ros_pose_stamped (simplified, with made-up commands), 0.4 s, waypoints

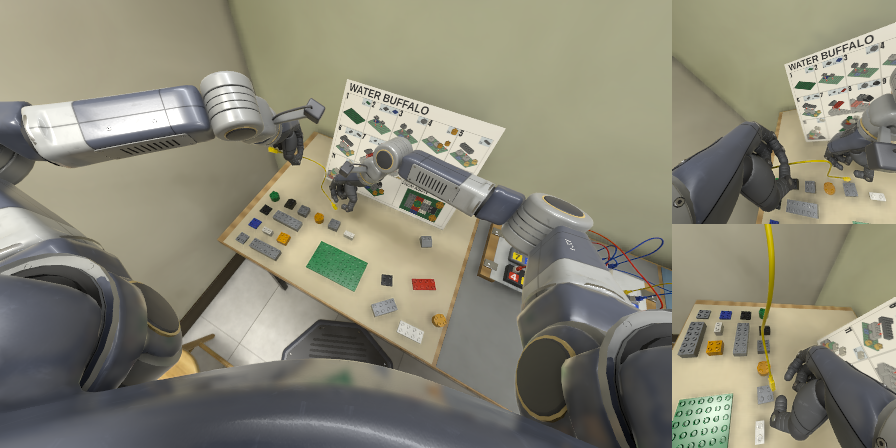R 489 32 90, -41 15 -90, 74 63 -23, 12, tips 17 28 106, 17 66 108, 6 43 74, -10 40 66, -22 39 59. L 492 129 273, 1 -17 -99, -100 -7 0, 0, tips 18 -40 107, 20 -51 108, 7 -45 63, -10 -43 56, -22 -42 50. Base. Camera 100 6 671, 49 5 -87, 9 -100 0
right_pose: {position: {x: 0.4894, y: 0.0316, z: 0.0902}, orientation: {x: -0.431, y: -0.874, z: 0.022, w: 0.222}}
right_gripper: {position: 0.0123}
right_thumb: {thumb_x: 0.0174, thumb_y: 0.0275, thumb_z: 0.1063}
right_index: {index_x: 0.0173, index_y: 0.0663, index_z: 0.1080}
right_middle: {middle_x: 0.0063, middle_y: 0.0433, middle_z: 0.0743}
right_ring: {ring_x: -0.0100, ring_y: 0.0403, ring_z: 0.0659}
right_little: {little_x: -0.0216, little_y: 0.0389, little_z: 0.0594}
left_pose: {position: {x: 0.4920, y: 0.1286, z: 0.2727}, orientation: {x: 0.728, y: -0.680, z: 0.062, w: 0.058}}
left_gripper: {position: 0.0000}
left_thumb: {thumb_x: 0.0181, thumb_y: -0.0401, thumb_z: 0.1069}
left_index: {index_x: 0.0200, index_y: -0.0513, index_z: 0.1082}
left_middle: {middle_x: 0.0065, middle_y: -0.0449, middle_z: 0.0628}
left_ring: {ring_x: -0.0100, ring_y: -0.0426, ring_z: 0.0558}
left_little: {little_x: -0.0218, little_y: -0.0418, little_z: 0.0504}
base: {forward: 0.0000, left: 0.0000, turn_left: 0.000}

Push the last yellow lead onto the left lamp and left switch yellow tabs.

right_pose: {position: {x: 0.4972, y: 0.0409, z: 0.0948}, orientation: {x: -0.312, y: -0.906, z: 0.085, w: 0.272}}
right_gripper: {position: 0.0126}
right_thumb: {thumb_x: 0.0170, thumb_y: 0.0272, thumb_z: 0.1067}
right_index: {index_x: 0.0170, index_y: 0.0664, index_z: 0.1080}
right_middle: {middle_x: 0.0063, middle_y: 0.0433, middle_z: 0.0744}
right_ring: {ring_x: -0.0099, ring_y: 0.0403, ring_z: 0.0663}
right_little: {little_x: -0.0212, little_y: 0.0389, little_z: 0.0588}
left_pose: {position: {x: 0.5053, y: 0.1297, z: 0.2722}, orientation: {x: 0.667, y: -0.740, z: 0.059, w: 0.066}}
left_gripper: {position: 0.0014}
left_thumb: {thumb_x: 0.0187, thumb_y: -0.0463, thumb_z: 0.1035}
left_index: {index_x: 0.0205, index_y: -0.0452, index_z: 0.1045}
left_middle: {middle_x: 0.0066, middle_y: -0.0447, middle_z: 0.0629}
left_ring: {ring_x: -0.0102, ring_y: -0.0428, ring_z: 0.0555}
left_little: {little_x: -0.0214, little_y: -0.0419, little_z: 0.0504}
base: {forward: -0.0002, left: 0.0001, turn_left: 0.000}
